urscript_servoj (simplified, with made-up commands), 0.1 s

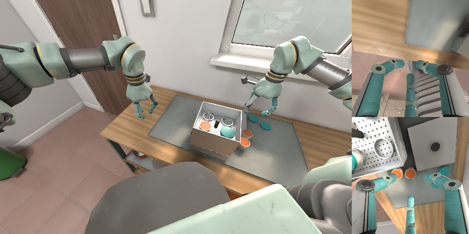R joints 94 81 -80 107 -132 130 -118, 383 -483 927, 0 1 -100, 11 -99 -1, 66, tips 0 -41 146, 36 21 146, -36 21 146. L joints 107 12 -100 88 -104 102 -47, 497 3 933, 0 0 -100, 2 -100 0, 31, tips 0 23 146, 21 -12 147, -20 -12 146. Torso joints 261. Base. Camera 102 -25 1297, 66 -19 -73, -28 -96 0
right: servoj([1.6467, 1.4196, -1.3924, 1.8601, -2.3028, 2.2727, -2.0522])
right: rq_move(136)
right: set_thumb([0.000, -0.041, 0.146])
right: set_index([0.036, 0.021, 0.146])
right: set_middle([-0.036, 0.021, 0.146])
left: servoj([1.8728, 0.2057, -1.7464, 1.5340, -1.8236, 1.7811, -0.8131])
left: rq_move(200)
left: set_thumb([0.000, 0.023, 0.146])
left: set_index([0.021, -0.012, 0.147])
left: set_middle([-0.020, -0.012, 0.146])
set_torso([0.261])
set_base([0.000, 0.000, 0.0000])

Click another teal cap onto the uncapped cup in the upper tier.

right: servoj([1.5797, 1.4731, -1.4210, 1.7201, -2.2884, 2.1409, -2.1747])
right: set_index([0.036, 0.020, 0.146])
left: set_index([0.021, -0.012, 0.146])
left: set_middle([-0.020, -0.011, 0.146])
set_base([0.000, 0.000, 0.0003])
